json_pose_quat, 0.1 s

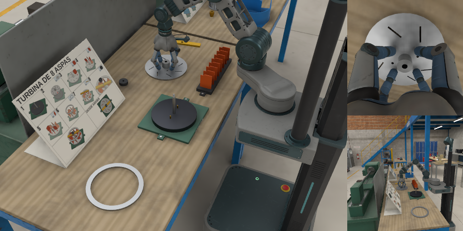R 599 -142 28, 0 0 -100, 44 90 0, 64, tips 0 -41 157, 41 0 158, 0 41 158, -41 0 158. Base. Camera -61 1186 1070, 31 -66 -68, -91 -42 -1
{"arm": {"position": [0.599, -0.142, 0.028], "rotation": [0.000, 0.227, 0.974, 0.000], "gripper": 0.064, "thumb": [0.000, -0.041, 0.157], "index": [0.041, 0.000, 0.158], "middle": [0.000, 0.041, 0.158], "ring": [-0.041, 0.000, 0.158]}, "base": [0.000, 0.000, 0.000]}

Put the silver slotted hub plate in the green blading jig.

{"arm": {"position": [0.599, -0.142, 0.027], "gripper": 0.058, "thumb": [0.000, -0.036, 0.157], "index": [0.036, 0.000, 0.158], "middle": [0.000, 0.036, 0.158], "ring": [-0.036, 0.000, 0.158]}}
